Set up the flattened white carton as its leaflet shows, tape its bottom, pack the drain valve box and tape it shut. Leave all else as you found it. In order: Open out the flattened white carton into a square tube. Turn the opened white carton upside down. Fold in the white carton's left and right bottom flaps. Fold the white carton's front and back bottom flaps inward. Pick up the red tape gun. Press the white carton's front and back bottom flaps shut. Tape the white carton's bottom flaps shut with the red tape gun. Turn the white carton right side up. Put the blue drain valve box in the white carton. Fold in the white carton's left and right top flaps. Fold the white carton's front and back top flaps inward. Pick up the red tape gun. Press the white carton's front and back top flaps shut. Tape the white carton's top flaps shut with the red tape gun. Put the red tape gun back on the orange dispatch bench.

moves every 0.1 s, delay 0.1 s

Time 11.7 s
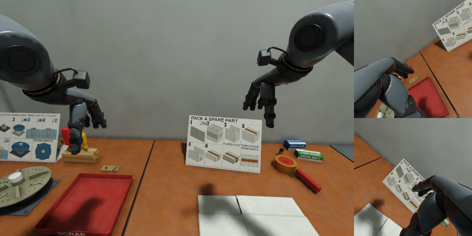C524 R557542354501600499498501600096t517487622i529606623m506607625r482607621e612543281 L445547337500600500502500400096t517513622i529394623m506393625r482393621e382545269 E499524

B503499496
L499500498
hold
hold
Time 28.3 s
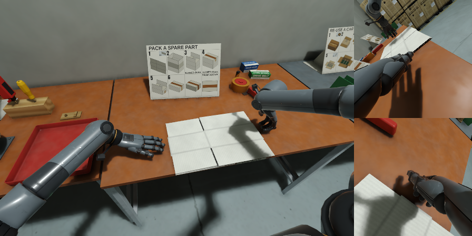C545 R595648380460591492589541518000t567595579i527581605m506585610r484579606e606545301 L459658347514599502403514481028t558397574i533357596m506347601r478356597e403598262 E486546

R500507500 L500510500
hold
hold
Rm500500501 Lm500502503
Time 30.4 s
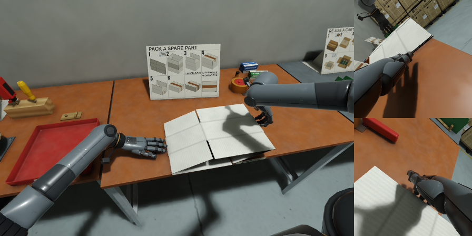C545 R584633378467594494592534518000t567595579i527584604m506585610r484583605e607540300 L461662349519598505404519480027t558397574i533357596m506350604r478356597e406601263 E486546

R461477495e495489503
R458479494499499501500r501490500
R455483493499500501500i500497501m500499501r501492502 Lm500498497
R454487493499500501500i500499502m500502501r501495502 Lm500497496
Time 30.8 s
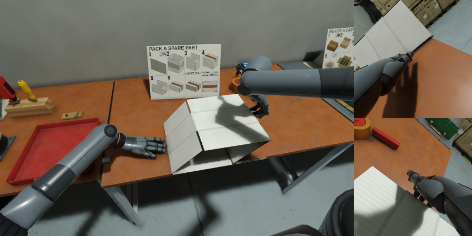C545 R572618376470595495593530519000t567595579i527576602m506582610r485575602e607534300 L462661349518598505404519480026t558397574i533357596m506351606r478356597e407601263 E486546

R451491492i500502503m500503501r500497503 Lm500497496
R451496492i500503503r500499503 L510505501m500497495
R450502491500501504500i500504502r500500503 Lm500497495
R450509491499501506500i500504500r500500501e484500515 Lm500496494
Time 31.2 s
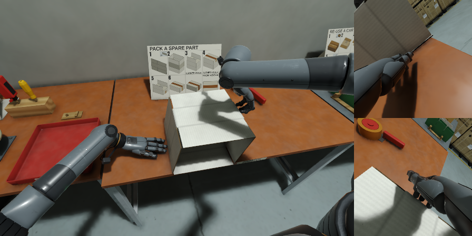C545 R553609372473596494594528519000t567595579i527576605m506584611r485574605e602533305 L463662349518598505404519480027t558397574i533357596m506350606r478356597e407601263 E486546

R453515491498500509500i500504499 Lm500496493
R457520492498500512500i500504498r500498500 Lm500496493
R463518494499501512500r500502501 Lm500497494
R464516493499501510500i500501499r500504501 Lm500497493
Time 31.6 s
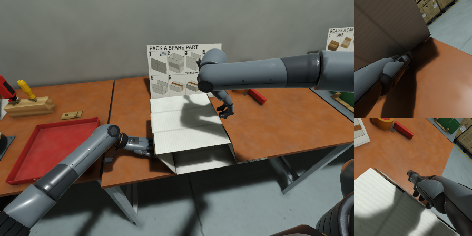C545 R533612367466594493592535519000t567595579i527580605m506585611r485573606e594534311 L464662349517599504403517481029t558397574i533357596m506346601r478356597e408600263 E486546

R468516494499500508500r500504500 L500502498499500503500
R475515496499499506500r500503499 Lm500496492
R483513498 L499501499m500501498
R484514496500500503500 Li500502502m500498497
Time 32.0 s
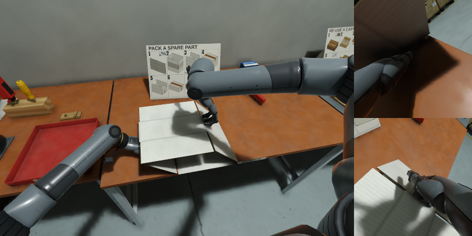C545 R520618365456589491588545517000t567595579i527581604m506586608r484578606e590538315 L463663348515599503403515480030t558397574i534356595m506345597r478354595e407600263 E486546

R486513496 Li500502503m500498497
R488512497499499503500m500497506 L503501501r500502503
R488512497m500496507 Li500502503m500498498
Rm500496508r500501501 Li500502502
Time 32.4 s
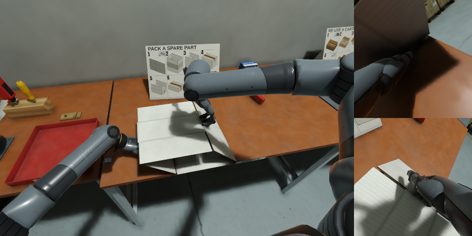C545 R517619366457590492588544518000t567595579i527581604m506587606r484578605e587539317 L462663349515599504403515480029t558397574i533356595m506346598r478355596e406600263 E486546

Rm500495509 Li500501502m500498499r500503503
R490512497m500494510
Rm500494509 Li500502502m500499499
Rm500495510 Li500501501m500497497
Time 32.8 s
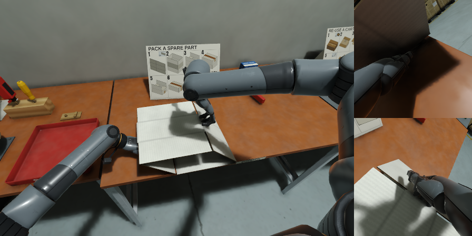C545 R517619366457590492588544518000t567595579i527581604m506586607r484579606e587539317 L462662349515599504403516480029t558397574i533356596m506346600r478356597e406600263 E486546

Rm500496510 Lm500498497r500501501
R489512497m500496510 L504502502i500502502m500498497
Rm500497510 Lm500498498
Lm500497497
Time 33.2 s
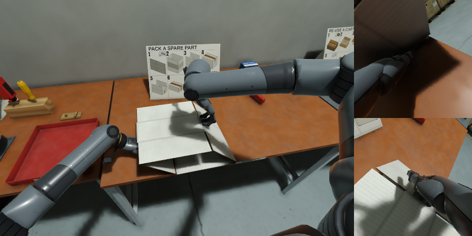C545 R518619366457590492588544518000t567595579i527581604m506584609r484579606e587539317 L462662349516599504403516480028t558397574i533357597m506347601r478356598e406600263 E486546

R488514496m500498509 Lm500498498
Li500501501r500500499
Lr500499499
Rm500499508
Li500501500
Li500501500
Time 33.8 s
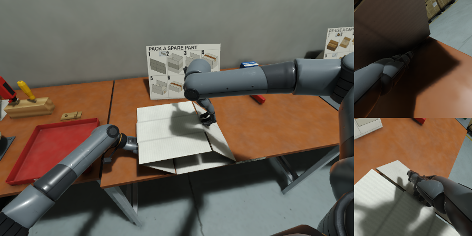C545 R518618366457590492588544518000t567595579i527581604m506584610r484579606e588539317 L462662349516599504403516480028t558397574i533358597m506347601r478356597e406600263 E486546

Rm500500508
Li500501502
Li500500501
Li500501502
Rm500501508 Li500500501
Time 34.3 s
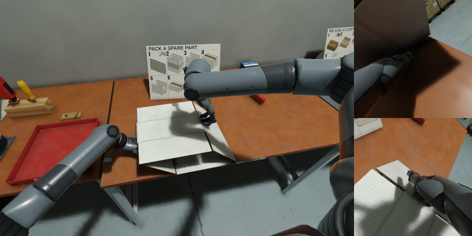C545 R518618366457590492588544518000t567595579i527581604m506584610r484579606e588539317 L462662349516599504403516480028t558397574i533358597m506347601r478356597e406600263 E486546

Li500499500
hold
Li500502502
R489511497 Li500503503m500498498
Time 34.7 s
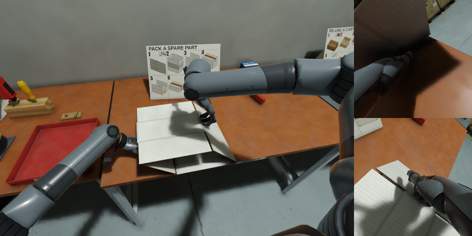C545 R518618366457590492588544519000t567595579i527581604m506584610r484579606e588539317 L462662349516599504403516480028t558397574i533357597m506347601r478356597e406600263 E486546

R489493496m500501508e500494499 Li500499499
R490472497e504485495 Li500498497
R499459499m500497504
R514454502m500497501 L502500500i500499498m500498498
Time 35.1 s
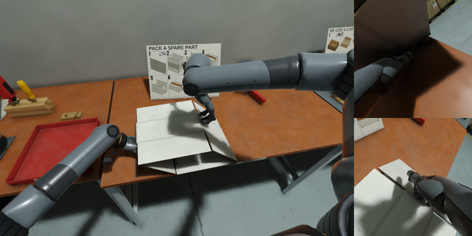C545 R516612364456589491587545518000t567595579i527581604m506589617r484579606e588535315 L463662348516599504403517480029t558397574i533358597m506346600r478356597e407600263 E486546

R532461505m500500496 L495490498i500500498m500500501
R544473507m500500495 L487478497i500499497m500502502
R548485509m500500495 L479467497i500500499m500503503
R545493509m500499496 L475460496
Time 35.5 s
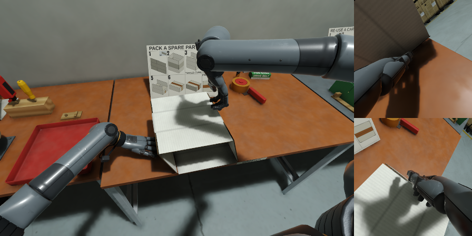C545 R528596366454588491586547518000t567595579i527581604m506586615r484579606e597530307 L460657348514599503403514481028t558397574i533359599m506346601r478356597e404599262 E486546

R527497506 L477458496i500500499m500501500
L483461496i500500499m500501500
L491476498i500496495m500501500
Lm500495494
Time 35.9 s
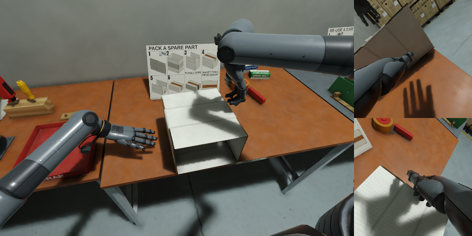C545 R540594369454588491586547518000t567595579i527581604m506585611r484579606e602529302 L451640346513599503403514481024t558397574i533362602m506352607r478356597e396593259 E486546

Lm500494493
hold
hold
Lm500501500
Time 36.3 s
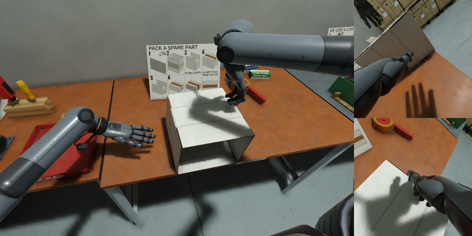C545 R540594369454588491586547518000t567595579i527581604m506585611r484579606e602529302 L451638346514599503403514480025t558397574i533360600m506350605r478356597e395592258 E486546

hold
L500500500m500497496
hold
Lm500494493
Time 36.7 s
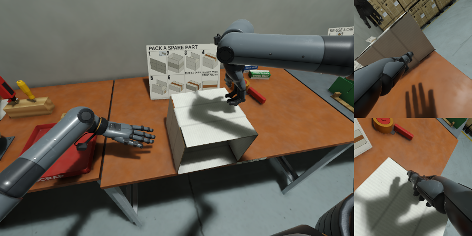C545 R540594369454588491586547518000t567595579i527581604m506585611r484579606e602529302 L451638346514599503403514481024t558397574i533360600m506353608r478356597e395592259 E486546

Lt502501500i500498497m500497496
Lt517513506m500500499r500501501
Lt528546523i500504502m500507503r500503502
Lt512583539i499506504m500515505r501505503
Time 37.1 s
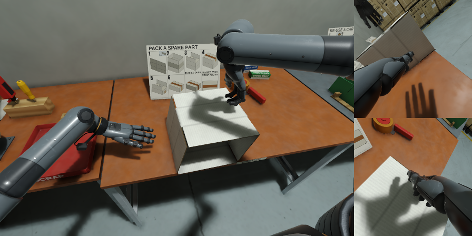C545 R540594369454588491586547518000t567595579i527581604m506585611r484579606e602529302 L451638346514599503403514481027t562399575i533360600m506351607r478356597e395592259 E486546

Lt469608535i499509505m500518502r501510505
Lt439596514i499506503m500510497r501510505
Lt443562495m500502495
Lt467530487m500499497
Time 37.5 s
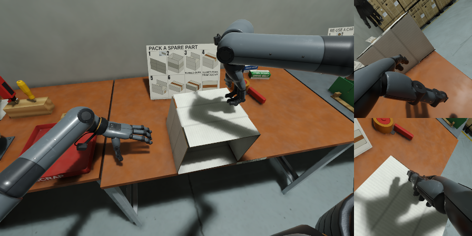C545 R540594369454588491586547518000t567595579i527581604m506585611r484579606e602529302 L451638346514599503403514481096t551507619i532369605m506370611r479366603e395592258 E486546

Lt487513490r500501500
Lt495506495
Rt501499500i500500501 Lt498502498
Rt509485509i500504509m500502502r500500501
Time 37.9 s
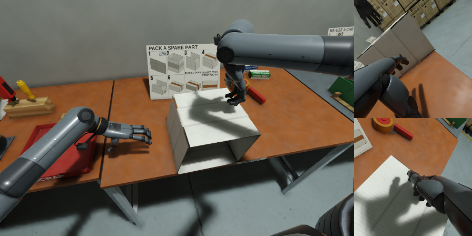C545 R540594369454588491586547518000t567595579i527581604m506585611r484579606e602529302 L451638346514599503403514481096t518536607i532370606m506369608r479369604e395592258 E486546

Rt509455529i501513518m500505506r500505506
Rt487426542i501521517m500516512r499515513
Rt447410533m500516510r498522513
Rt446437517m500511506r499518508
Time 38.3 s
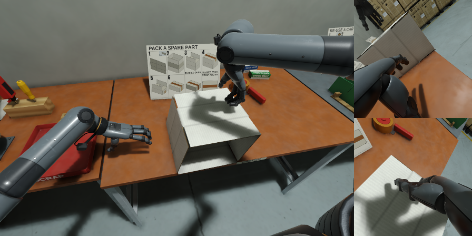C545 R540594369454588491586547518022t576555606i528596622m506592618r484586613e602529302 L451638346514599503403514481096t517537606i532370606m506369608r479369604e395592258 E486546

Rt464462500i500503499m500507502
Rt487484496r500505500
Rt492493498m500503501r500503500
hold
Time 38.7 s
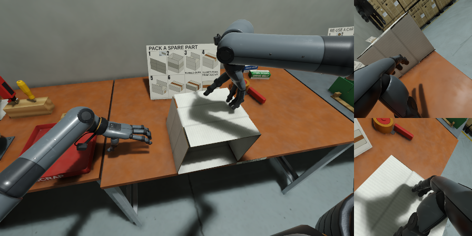C545 R540594369454588491586547518096t523490622i529605624m506606624r482604621e602529302 L451638346514599503403514481096t517537606i532370606m506369608r479369604e395592259 E486546

Rr500501500
hold
Rt499500500
Re502508501
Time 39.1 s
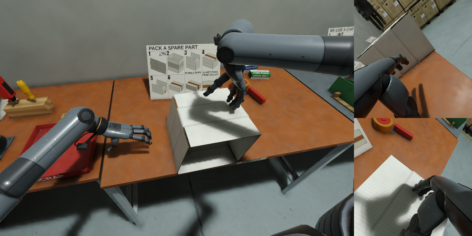C545 R540594369454588491586547518096t517487622i529606623m506607625r482607621e602529302 L451638346514599503403514481096t517537606i532370606m506369608r479369604e395592258 E486546

Re503516502
Re503518502
R500501500e503520502
Re502520502
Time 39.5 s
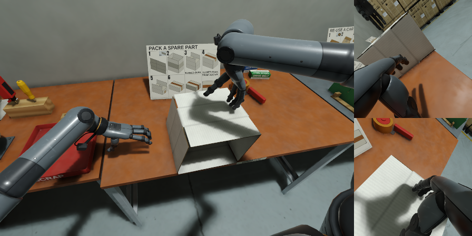C545 R540594369454588491586547518096t517487622i529606623m506607625r482607621e603535303 L451638346514599503403514481096t517537606i532370606m506369608r479369604e395592258 E486546

Re502522502 Le498497501
Re500524503
R501501499499501500500e500526503
Re498527503 Le500497500
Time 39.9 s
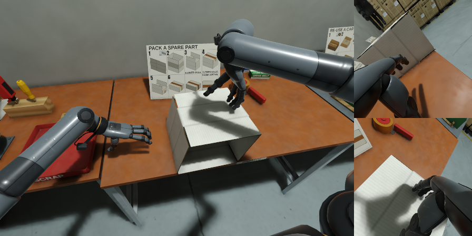C545 R540593369454588491587547518096t517487622i529606623m506607625r482607621e604544304 L451637346514599503403514481096t517537606i532370606m506369608r479369604e395591259 E486546

Re497528502
R500501500t500502501i500496502m500498500r500498500e496528502 Lt500499501i500502502m500502502r500502502
R505500501502498503500t500507502i499488502m500493500r501492500e504515494 L501498501496496497500t499494505i499508506m500508506r501507506
R511501502505496507500t500511502i498484502m500488500r501488500e515498484 L504498503492492493500t499490509i499512510m500513510r501512510
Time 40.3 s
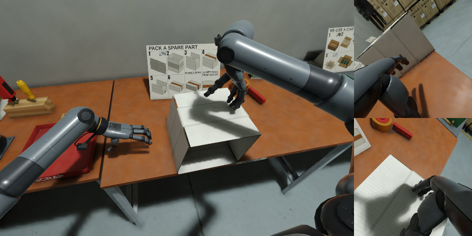C545 R540594369453588491586548518096t517488622i529604624m506606625r482605621e603556305 L451638346514599502403514480096t517536607i532371607m506370609r480370605e395591259 E486546

R515501502506495509500t500513501i499488500m500488500r501488500 L506498504490490491500t500489508i499511509m500512509r501512509
R516501501506495509500t500510500i499491499m500488500r501488500 L507498503489489491500t500489506i499511508m500512508r501512509
R516501502507496508500i500498499m500489500r500495500 L506497504489489491500t500490505i499512508m500512507r501512508
R515502503507496508500i500496500m500495500r500495500 L505498503489490490500i499512507m500512506r501512506
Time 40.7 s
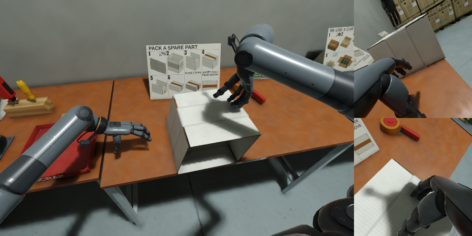C545 R546594370443582495578556528070t517502626i527587625m506591625r484590621e610555296 L454636347528596490410522462096t517524616i530385618m506385620r481385617e396593260 E486546

R515501503506495509500t500503498i500498500m500496500r500496500 L505499503489490490500t500496502i499513505m500511503r501514503
R515501502506495509500t500499500i500496500 L505499503490489491500t500497501i499514503m500511501r501513501
R515501502506495509500t500513500i499491499m500494499 L506498503490489491500t500496502m500512500r501512500
R515501502506495509500t500504500i500501500m500499500 L506498503489489491500t500495502i499509500m500513500r501512500
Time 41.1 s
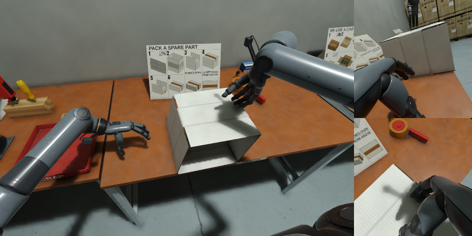C545 R552595371432574498567563539064t517504624i527584625m506585625r484586621e617550286 L457636348543588481422527444096t517517620i528402625m506400624r483402621e399595260 E486546

R516501503507496508500t500511500i500496500m500497500 L506498503489490491500t500491503i499511500m500513500r501511500
R515502503507496508500t500498499i500505500m500502500 L506498503490490491500t500488503i499510500m500505501r500505500
R515502503506495509500t500497500 L506498503490489491500t500491502i500504500m500505500r500504500
R515502503506495509500 L506499502489489491500t500489501i500502500
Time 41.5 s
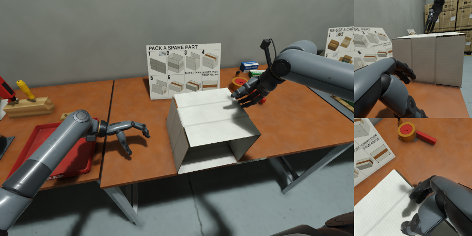C545 R558595372423564499555567550054t517512624i527582624m506583624r484585621e620543278 L460634349559577476436526428077t517506623i527414625m506412625r484413621e400597259 E486546

R515501503506496508500 L506499502489489491500t500489500i500501500
R515502503506496508500e503498490 L505499502489489490500t500490500
R515502502506495509500e504506490 L505498502490489490500t499500500i500502500m500501500
R515502502506495509500 L506499502490489491500t500489500i499509499m500504499
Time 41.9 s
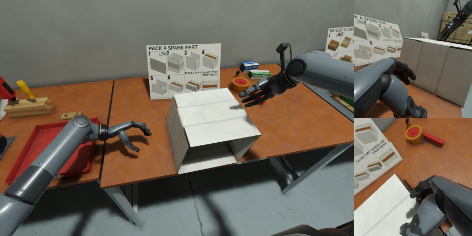C545 R564596374415553499542568560060t517508624i527585624m506585624r484585621e621541273 L463634350573563475453521414063t517494624i527415625m506415624r484415621e401600256 E486546

R515503502506495508500 L507499502489490491500t500498500i500501500m500500501
R515503503506496508500 L507499502489490491500t500499499i500498500m500499500
R514504503506496509500 L506498502490489491500t500502499
R513504502506495509500 L506499502490489491500m500499500
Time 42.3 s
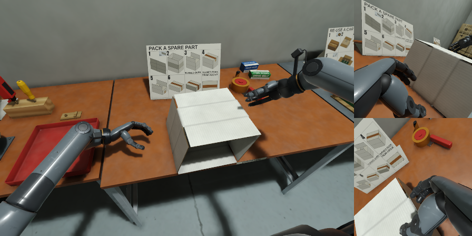C545 R571597375409542497529567569060t517508624i527585624m506585624r484585621e623550270 L467632352585549479470512405059t517492624i527417625m506416625r484415621e402603253 E486546

R512506502506495509500 L506499501489489491500
R510510502506495509500 L507499501489489490500
R507516501506495509500 L507498502490489490500
R504520501506495508500 L507499501490490491500e498502492
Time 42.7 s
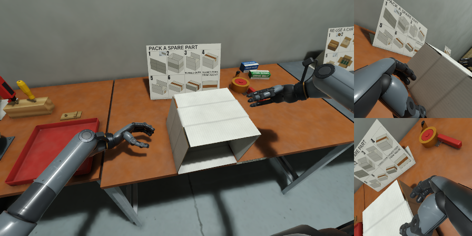C545 R575599376405529493514563577060t517508624i527585624m506585624r484585621e622563269 L470632353593533487487499401060t517491623i527416625m506415625r484415621e403605248 E486546

R501525501506495508500 L506499501489490491500e496500493
R498528500506496509500 L506498501489489490500
R497530499506496509500 L507498501490489491500
R498530500506495508500 L507499501490489491500
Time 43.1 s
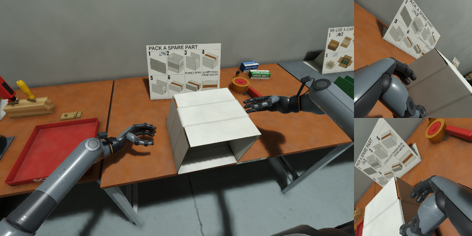C545 R576610376402517488500556583060t517508624i527585624m506585624r484585621e618577271 L473630354598518499502483401060t517491623i527416625m506415625r484415621e402606245 E486546

R497530500506495508500 L508499501489490491500
R497530500506496509500 L508499501489490491500
R497530500506496509500 L507498501489489490500
R497528500506495508500 L507498500489489490500
